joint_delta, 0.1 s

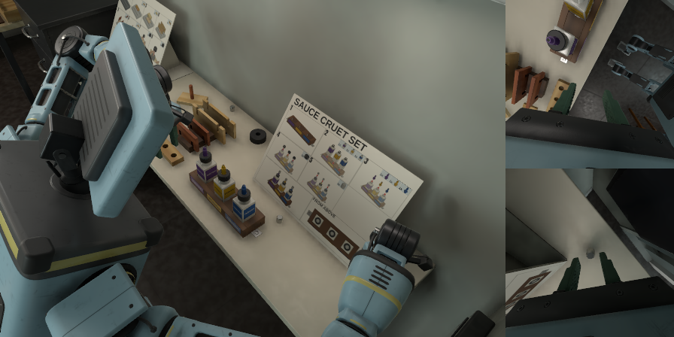R joints 126 61 -91 78 -87 94 -132, 562 -463 48, 0 1 -100, -51 -86 -1, 36. L joints 151 37 -91 121 120 -92 7, 375 129 177, 0 0 -100, -97 -24 0, 50. Torso joints 361. Base. Camera 82 -590 897, 44 52 -73, 77 -63 1

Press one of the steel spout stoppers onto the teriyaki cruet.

R500500500500500500500500 L515528487527508508587500 B500500500
